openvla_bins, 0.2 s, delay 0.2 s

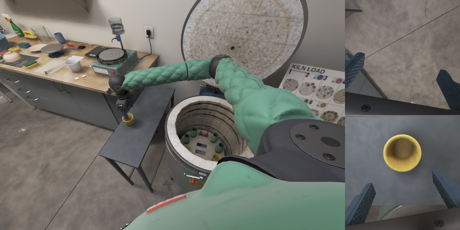R -266 -24 816, 0 64 77, 9 -77 64, 87. L -862 105 185, -1 64 77, -87 38 -32, 110. Base. Head -30 50. Camera 1267, 1 -64 -77

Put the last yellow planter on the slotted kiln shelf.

127 128 129 128 128 128 201 128 128 128 128 128 128 255 128 128 128 128 128
